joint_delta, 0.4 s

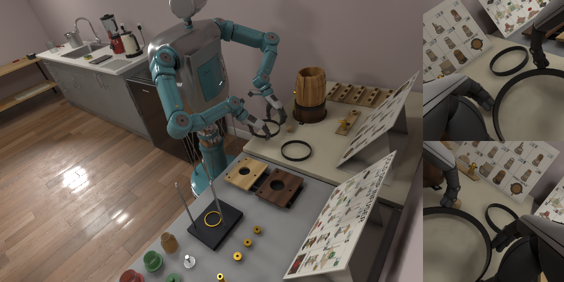R joints 50 40 -83 116 12 -70 91, 430 -103 811, 1 20 -98, 100 -5 -1, 60, tips 14 8 124, 19 81 126, 4 85 125. L joints 70 28 -103 105 21 -56 93, 450 28 811, -4 -19 -98, -98 22 0, 61, tips 4 -9 124, 17 -86 124, 4 -85 125. Torso joints 326. Base. Camera 899 -987 1575, -54 60 -60, 82 53 -21

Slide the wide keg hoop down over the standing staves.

R523500519517537481485485t503509500i502505499m500500500 L533497503514536492497485t525490500i507506501m500500500 T501 B500500500
